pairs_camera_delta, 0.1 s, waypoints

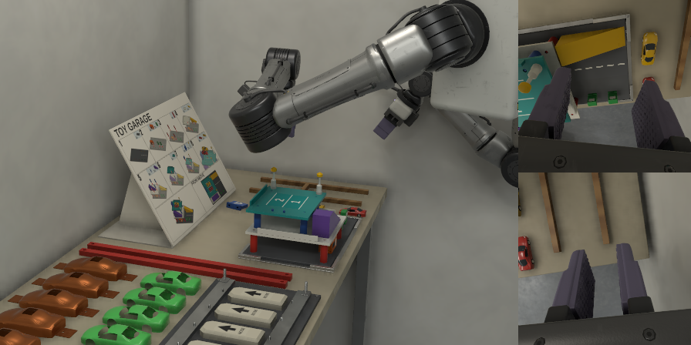R 330 -113 2092, -55 71 43, 33 -29 90, 23. L 49 -94 1905, -4 94 33, 60 -24 76, 56. Base. Camera 724, 2 -95 -31

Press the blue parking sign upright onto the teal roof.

R: position x=+0 y=+0 z=+0 rotation rx=-0.2 ry=-0.3 rz=+0.3 | L: position x=-30 y=+41 z=+36 rotation rx=+1.9 ry=-26.4 rz=-6.4 | base forward=+0 left=+0 turn_left=+0.0
